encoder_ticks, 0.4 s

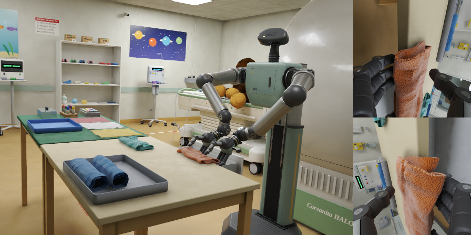R joints 86 -1 -131 93 -56 -70 8, 621 0 817, 90 1 -44, -44 0 -90, 58, tips 0 -40 145, 23 36 147, 0 35 146, -23 36 146. L joints 80 34 -136 108 30 -69 -81, 615 148 815, 89 0 -46, 46 -1 89, 58, tips 0 40 145, 23 -36 147, 0 -36 147, -23 -36 147. Torso joints 714. Base. Camera 1578 1318 1233, -53 -83 -15, -85 53 5
3023,2037,561,3102,1408,1252,2137,58,0,-40,145,23,36,147,0,35,146,-23,36,146,2958,2432,499,3278,2385,1259,1126,58,0,40,145,23,-36,147,0,-36,147,-23,-36,147,714,0,0,2048

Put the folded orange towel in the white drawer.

3017,2046,579,3114,1382,1239,2145,43,0,-33,145,23,28,147,0,27,146,-23,29,147,2941,2443,513,3285,2424,1259,1074,44,0,32,145,23,-28,147,0,-28,147,-23,-29,147,714,0,0,2048
